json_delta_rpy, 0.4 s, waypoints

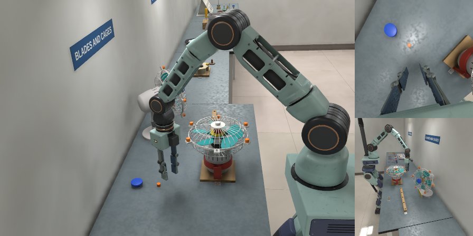R 488 -212 109, -1 0 -100, -63 -78 1, 40. Base. Camera 312 810 863, 11 -88 -46, -99 -10 -6

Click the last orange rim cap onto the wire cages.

{"arm": {"position": {"x": 52.4, "y": -44.2, "z": -55.6}, "rotation": {"roll": -0.4, "pitch": -1.1, "yaw": -1.4}}, "base": {"forward": 0.0, "left": -0.1, "turn_left": 0.0}}
